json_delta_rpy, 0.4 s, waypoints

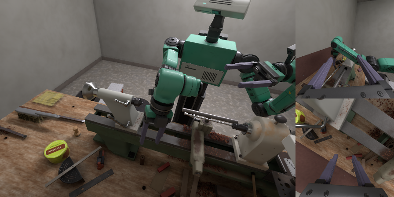R 617 -91 237, 22 -7 -97, -55 82 -18, 46. L 391 106 446, 52 -85 -7, -84 -52 17, 80. Camera 882 -10 660, -72 -28 -64, -41 91 7

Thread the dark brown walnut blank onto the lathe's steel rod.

{"right": {"position": {"x": -12.6, "y": -22.4, "z": -26.5}, "rotation": {"roll": 0.1, "pitch": 9.1, "yaw": -26.2}}, "left": {"position": {"x": 0.1, "y": 0.1, "z": 0.0}, "rotation": {"roll": 0.1, "pitch": -0.1, "yaw": 0.0}}}
